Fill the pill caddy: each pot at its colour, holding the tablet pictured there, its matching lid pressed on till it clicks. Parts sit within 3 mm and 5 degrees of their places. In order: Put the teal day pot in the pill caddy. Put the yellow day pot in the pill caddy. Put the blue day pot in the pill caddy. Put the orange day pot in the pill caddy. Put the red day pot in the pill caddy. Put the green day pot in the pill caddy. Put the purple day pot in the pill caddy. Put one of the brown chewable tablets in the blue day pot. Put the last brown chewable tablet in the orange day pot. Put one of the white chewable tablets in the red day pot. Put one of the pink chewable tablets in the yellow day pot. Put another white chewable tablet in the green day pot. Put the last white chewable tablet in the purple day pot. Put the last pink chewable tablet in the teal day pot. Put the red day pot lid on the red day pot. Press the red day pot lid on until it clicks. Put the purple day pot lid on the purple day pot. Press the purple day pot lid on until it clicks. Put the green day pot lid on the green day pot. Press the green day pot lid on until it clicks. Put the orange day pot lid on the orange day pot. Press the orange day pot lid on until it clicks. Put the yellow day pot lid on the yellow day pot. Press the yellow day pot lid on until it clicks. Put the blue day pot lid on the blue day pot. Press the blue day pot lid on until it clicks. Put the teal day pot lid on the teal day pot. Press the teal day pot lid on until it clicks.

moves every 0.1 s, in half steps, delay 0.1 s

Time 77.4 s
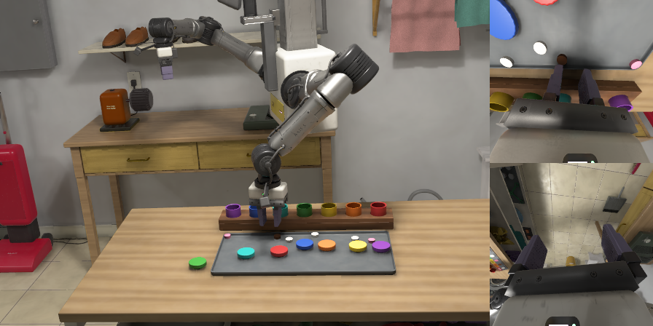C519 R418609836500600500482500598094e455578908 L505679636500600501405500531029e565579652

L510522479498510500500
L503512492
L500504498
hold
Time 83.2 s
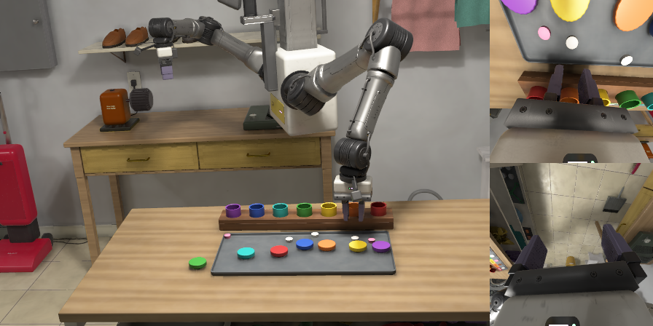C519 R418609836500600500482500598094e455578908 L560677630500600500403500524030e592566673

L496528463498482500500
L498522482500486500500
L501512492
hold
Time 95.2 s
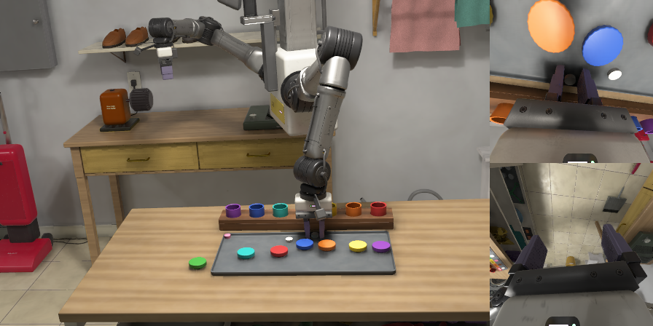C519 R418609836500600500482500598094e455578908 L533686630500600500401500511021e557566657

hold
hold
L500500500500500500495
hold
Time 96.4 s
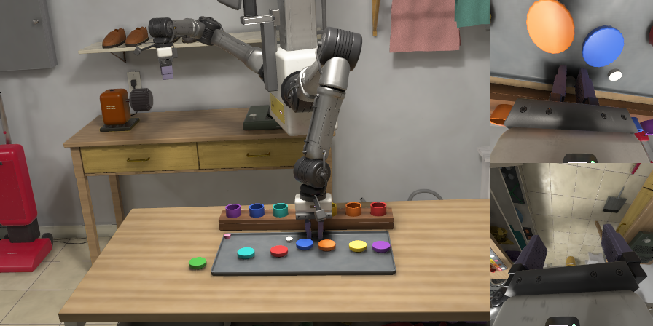C519 R418609837500600500482500598094e455578908 L533685631500600500401500511018e557566656

L495446524
L488442551
L481448574500502498500e468434547
L481464578e457444541
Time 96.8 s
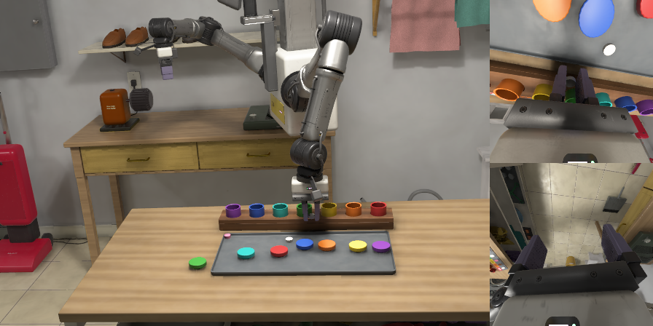C519 R418609836500600500482500598094e455578908 L531674638500600500401500511018e558557663

L484478569e460460532
L490494547
L495504528
hold
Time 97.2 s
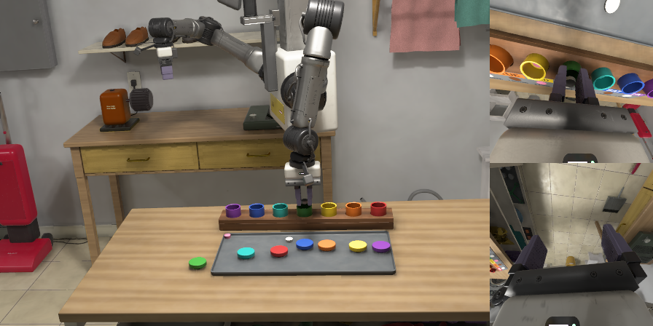C519 R418609837500600500482500598094e455578908 L529670651501600500401501512018e549547670

hold
L500500500
hold
L500502500
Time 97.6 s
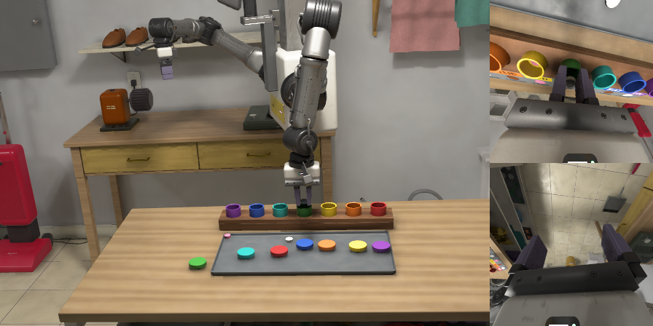C519 R418609836500600500482500598094e455578908 L528671652501600500401501512018e548547670

L500508498
L500514498
L500514500
L500510500500500502510
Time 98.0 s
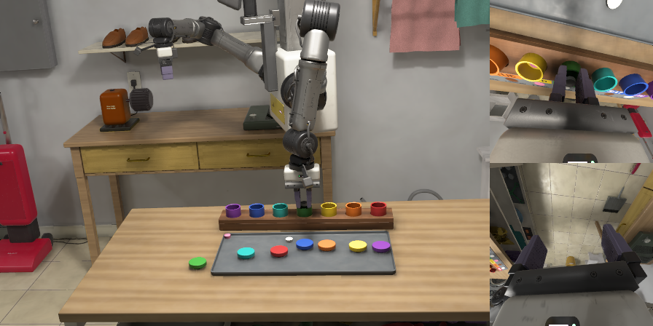C519 R418609836500600500482500598094e455578908 L528673652501600500401501512018e546548669

L500506500500500502506
hold
hold
hold
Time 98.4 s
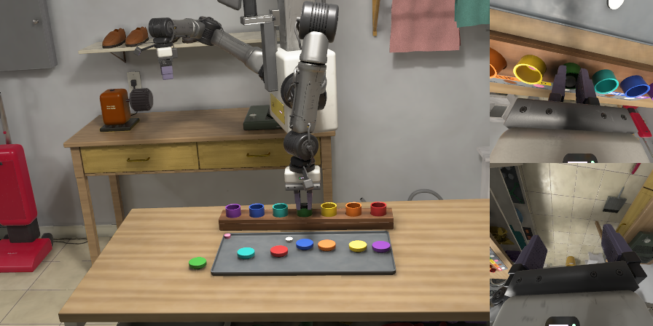C519 R418609836500600500482500598094e455578908 L528674652500600500401500512024e545549668

hold
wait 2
L498492498500496500500
L495488491500490500506
L485494472500486500500
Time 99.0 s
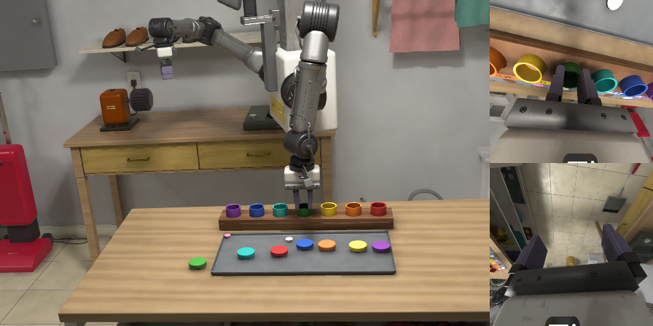C519 R418609837500600500482500598094e455578908 L528673651500600500400500510024e546549668

L473506453500484500500
L463520433500484500500
L458530425500484500500
L462536431500484500500
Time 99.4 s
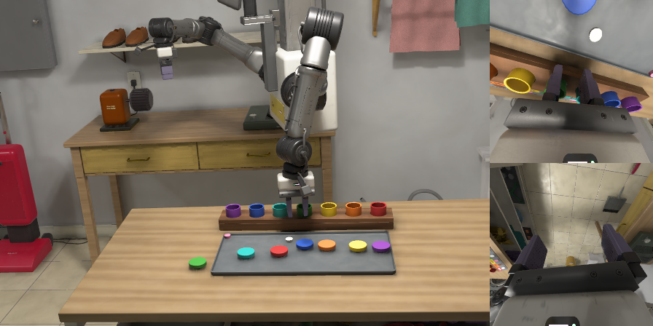C519 R418609836500600500482500598094e455578908 L522675640500600500400500498030e547553665

L468536444500482500500
L478528463498486500500
L488520481498490500500
L497512492
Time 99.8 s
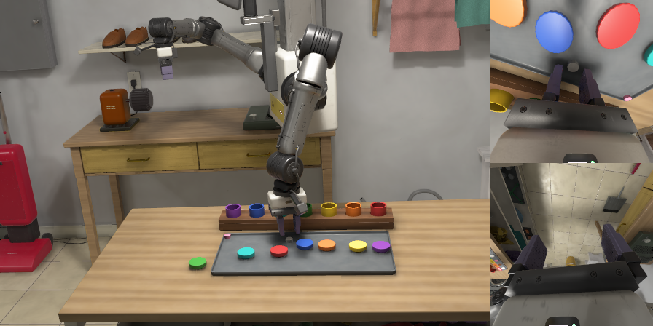C519 R418609836500600500482500598094e455578908 L516682630501600500401501487030e545563657

hold
L500500500500500500500
hold
L500500500500500500495
L502508500
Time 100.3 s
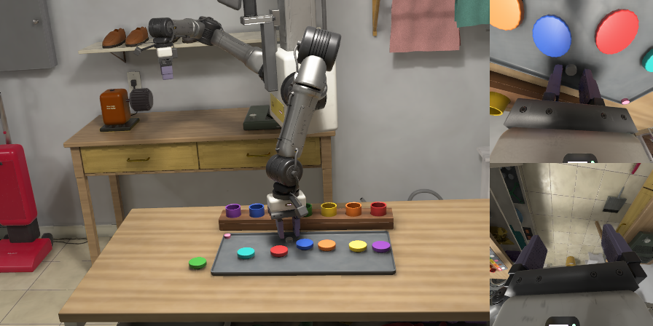C519 R418609836500600500482500598094e455578908 L515683629500600500401500485030e544565656

L502516500
L500518500500500500495e489512493
L498516500500500500495e489512493
L500510500500500500497e496506496
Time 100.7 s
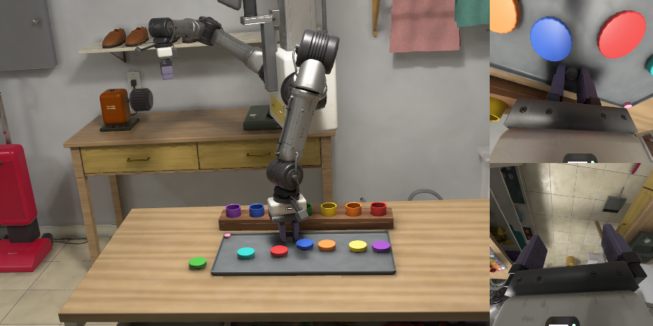C519 R418609837500600500482500598094e455578908 L516686629501600500401501485020e543566655

Le498500500
hold
L500498500500500500495
hold
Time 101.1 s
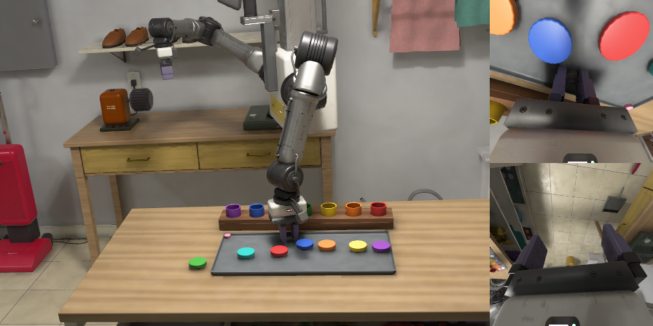C519 R418609836500600500482500598094e455578908 L516687629500600500401500485019e542567654

L500500500500500500495
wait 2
L498490502
L493478507
L478468520
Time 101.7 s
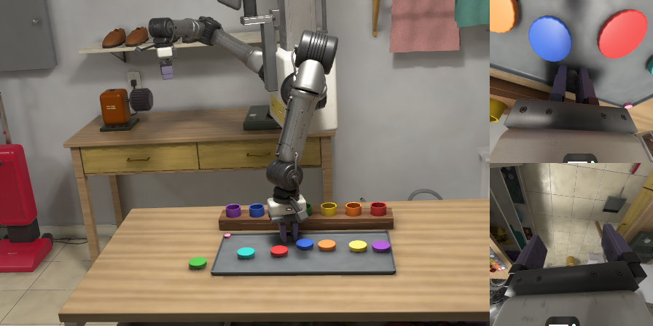C519 R418609837500600500482500598094e455578908 L515685629500600500401500485018e542567655

L458464535
L439460553
L428460564
L421462569e456466531
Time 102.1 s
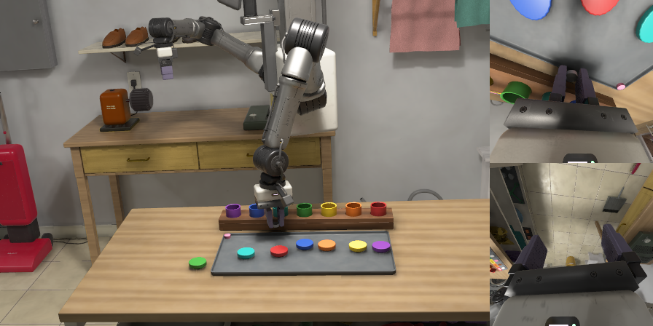C519 R418609836500600500482500598094e455578908 L505677638501600500401500485018e536559660

L421464571e473476523
L421468571e486486513
L424472568e492496503
L433484559e489508495
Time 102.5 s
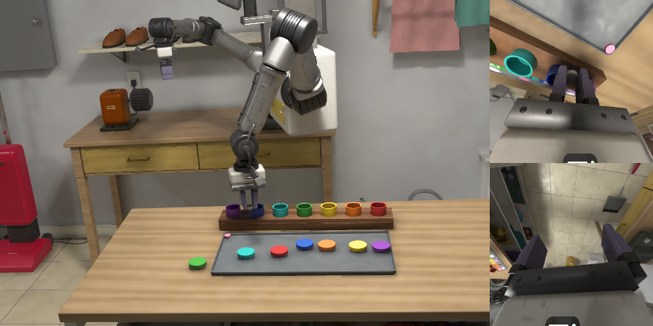C519 R418609836500600500482500598094e455578908 L488670654501600500401501485018e529553665

L446496550e487518488
L466510532e488522484
L484516514e492520485
L494512503e495512491
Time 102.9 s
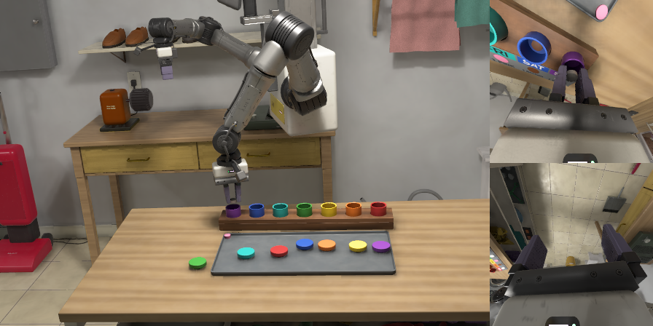C519 R418609837500600500482500598094e455578908 L479670663501600500401501485018e526556664

L498504500
hold
hold
L500508498
L502514498e503514488
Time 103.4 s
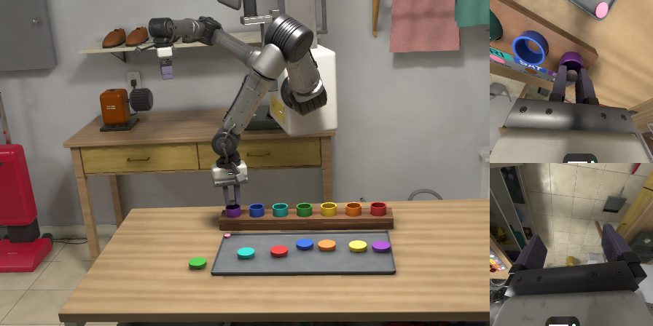C519 R418609836500600500482500598094e455578908 L478671663500600500401500485018e525558663

L502514500e510520483
L500510500500500502510e510516487
L500506500500500502506
hold
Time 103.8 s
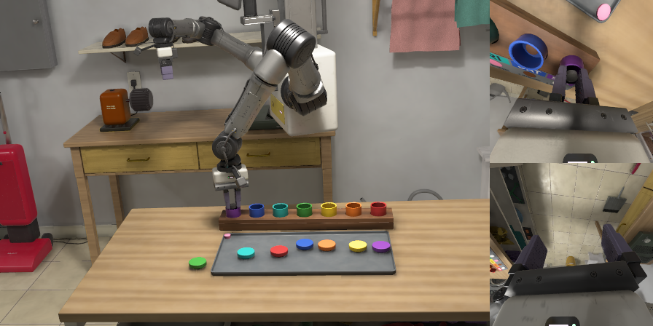C519 R418609836500600500482500598094e455578908 L478673663500600500401500485018e526561660

L500500500
hold
hold
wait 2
L498492496500504500500
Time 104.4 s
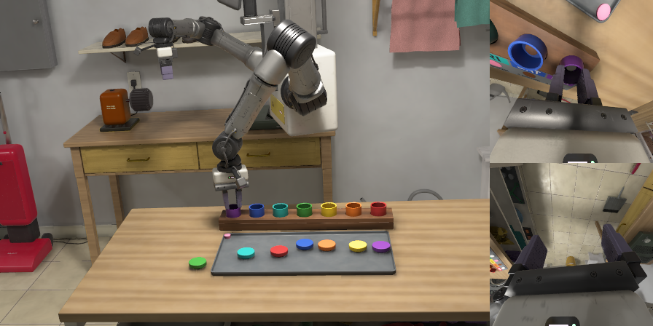C519 R418609836500600500482500598094e455578908 L478674663499600500401499485024e526561660

L499486488500508498475
L496490467500512500500
L492500445500516500500
L489514422500516500500
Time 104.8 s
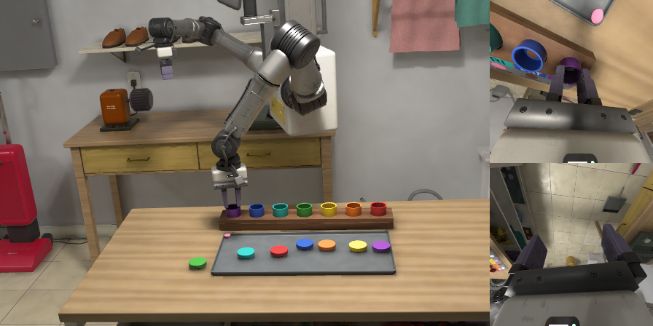C519 R418609837500600500482500598094e455578908 L478672659500600500400500491024e530562658

L486526412500516500500
L489538422500518500500
L493542443498518500500e495552475
L496538467498514500500e487534486
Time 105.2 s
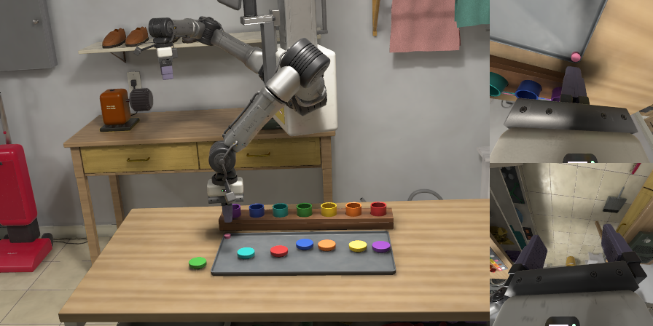C519 R418609836500600500482500598094e455578908 L475677643500600501400500503000e534574651

L495526487500510500500
L498514496
L500504498
hold
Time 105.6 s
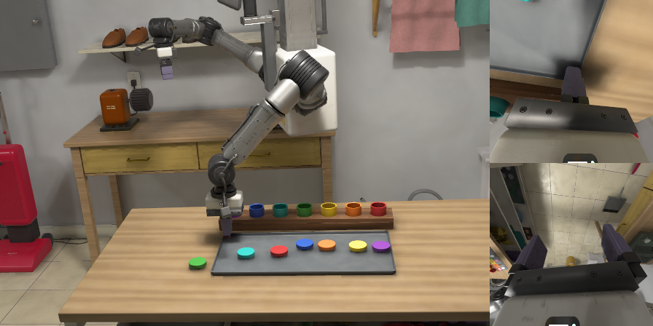C519 R418609837500600500482500598094e455578908 L474683638500600501401500511000e532580649

hold
L500508502
L500514502
L500516502
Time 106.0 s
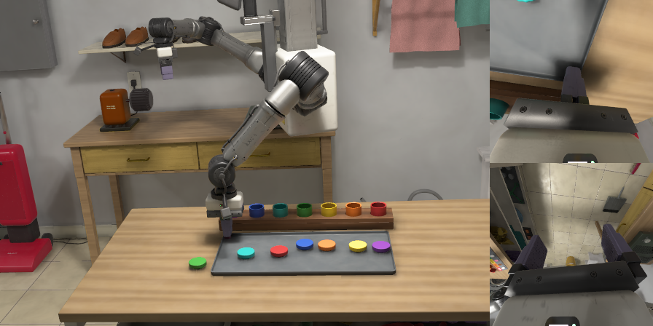C519 R418609836500600500482500598094e455578908 L474684638500600501401500511000e532580649

L500512500
L500508500
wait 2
L500502500
L502500498
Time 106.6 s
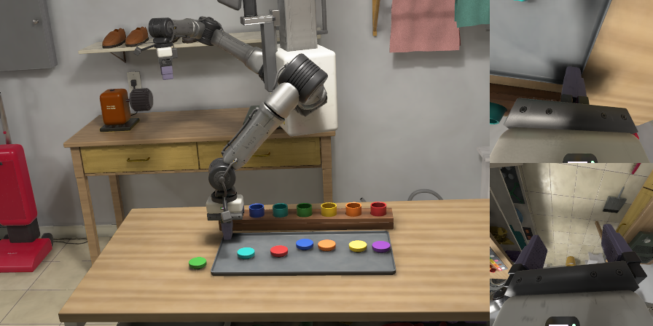C519 R418609836500600500482500598094e455578908 L474686638500600501401500511000e531582648

L506500497
L511500493498500500500
L517500492
L519502490
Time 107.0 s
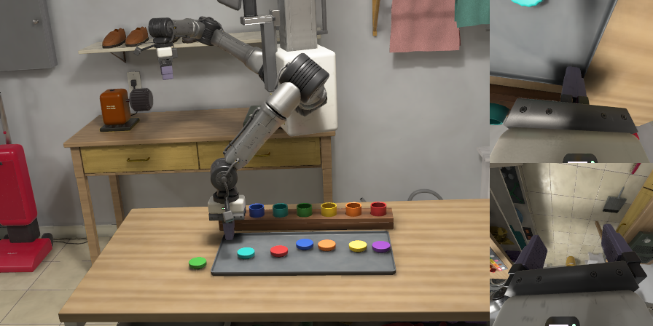C519 R418609836500600500482500598094e455578908 L476686637500600500401500511000e532582648

L521502488
L521502488
L519502490
L515500492500500500529
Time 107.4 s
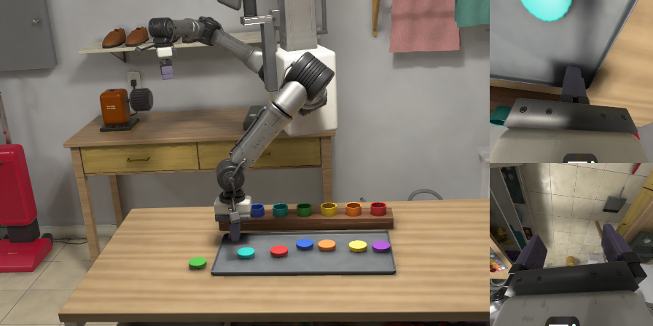C519 R418609836500600500482500598094e455578908 L480686635500600500401500511000e536581648

L509490495
L502478498
L500482500
hold
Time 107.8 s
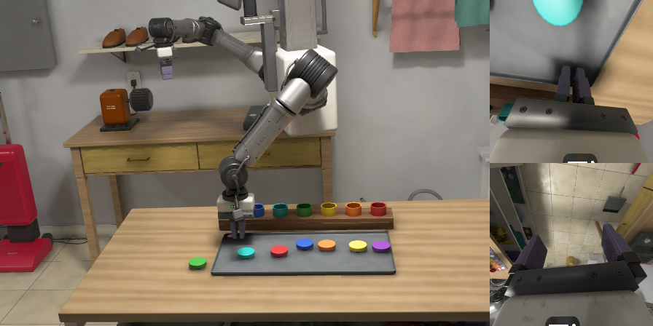C519 R418609836500600500482500598094e455578908 L482683634500600500401500511013e538580648

hold
hold
hold
hold
L487502507500500500471
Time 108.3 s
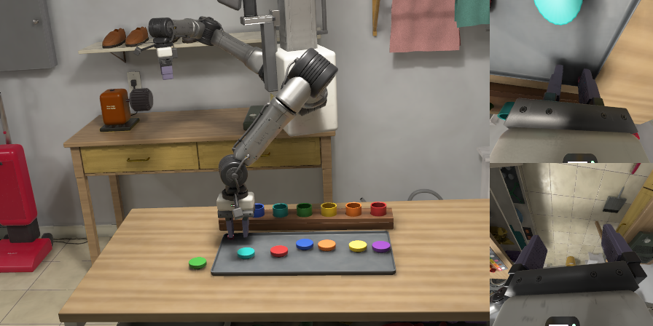C519 R418609836500600500482500598094e455578908 L482683634500600500401500511029e538579649

L474504513
L466504516
L466504516e470504501
L479508510
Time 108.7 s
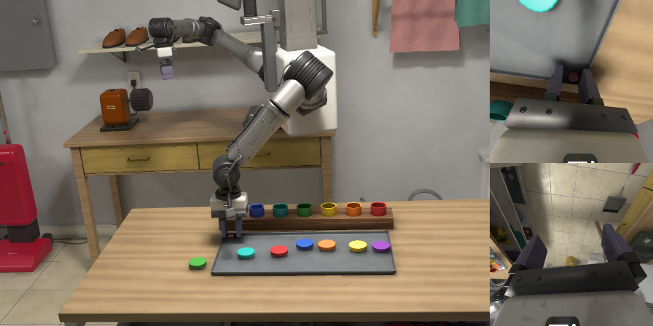C519 R418609836500600500482500598094e455578908 L476683637500600500401500511027e535580648

L494510503
L500510500
L502508498
L504506498
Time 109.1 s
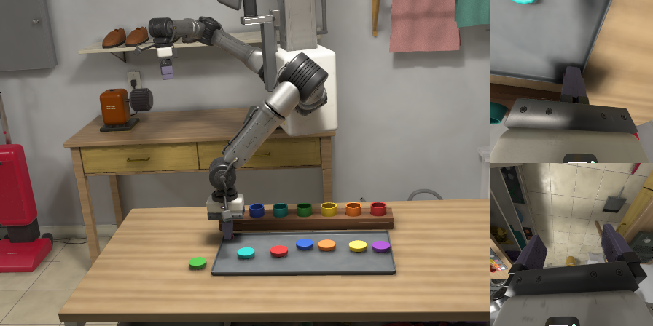C519 R418609836500600500482500598094e455578908 L475685638500600500401500511000e532581648

L508502497
L515502496
L519502496
L521502494
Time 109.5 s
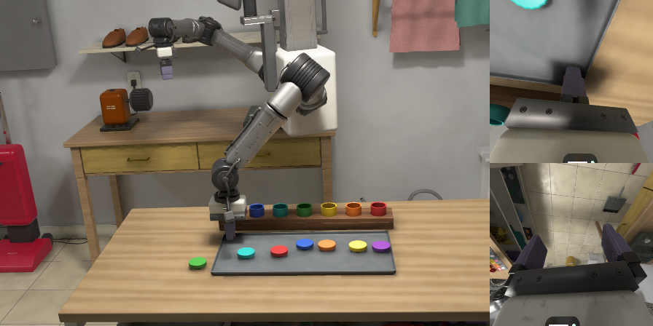C519 R418609836500600500482500598094e455578908 L477686637500600500401500511000e533582648

L521502494
L519502496
L514500498500502500529
L508490497
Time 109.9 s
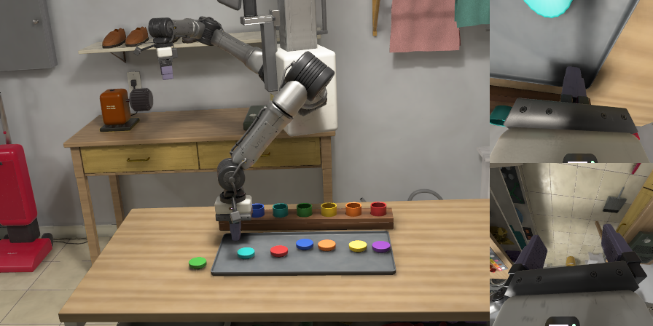C519 R418609836500600500482500598094e455578908 L481686636500600500401500511000e536581648

L504480498
L500482500
hold
L500500500
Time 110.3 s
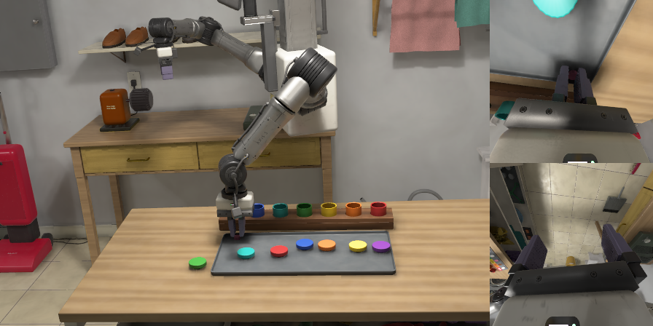C519 R418609836500600500482500598094e455578908 L481683636500600500401500512018e538579649

hold
hold
hold
L496502502
L492504503
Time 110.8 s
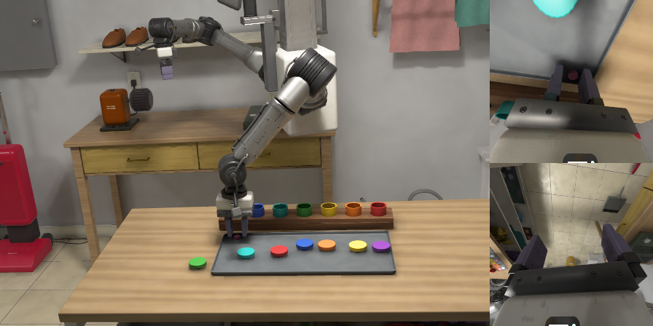C519 R418609836500600500482500598094e455578908 L481683636500600500401500512029e538579649

L494510503
L496514502500500500495
L500518500
L500514500
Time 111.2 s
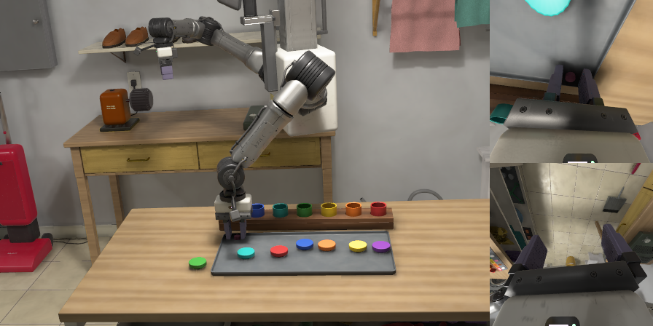C519 R418609836500600500482500598094e455578908 L480685636500600500401500512029e536580648

L500508500
L500502500500500500495
hold
L500500500500500500495
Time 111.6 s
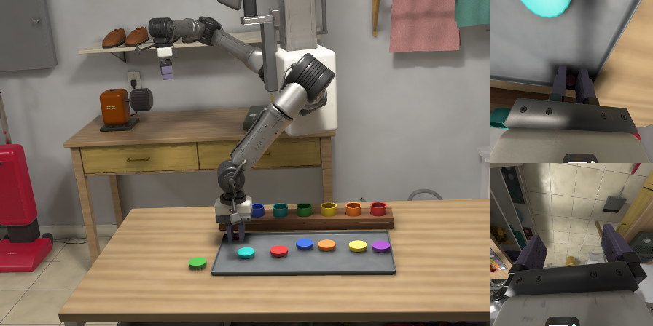C519 R418609836500600500482500598094e455578908 L480687636500600500401500512019e536582648

hold
L500500500500500500495
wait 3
L500490500
L502476502
